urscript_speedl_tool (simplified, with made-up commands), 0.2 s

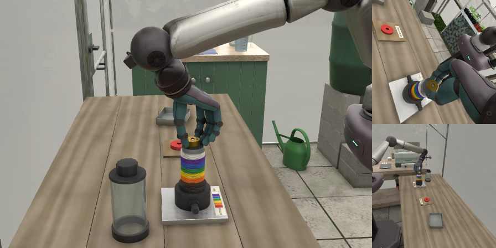R 14 336 821, 0 100 0, 73 0 68, 21, tips 16 27 124, 21 64 125, 4 63 125, -12 58 121, -28 60 109. Base. Camera 499, 0 35 94, 100 0 0

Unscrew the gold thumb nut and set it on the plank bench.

speedl(in_tool([0.002, -0.003, 0.000, 0.00, 0.00, -0.76]), a=5)
rq_move(239)
set_thumb([0.000, 0.000, 0.000])
set_index([0.000, 0.000, 0.000])
set_middle([0.000, 0.000, 0.000])
set_ring([0.000, 0.000, 0.000])
set_little([0.000, 0.000, 0.000])
set_base([0.000, 0.000, 0.00])
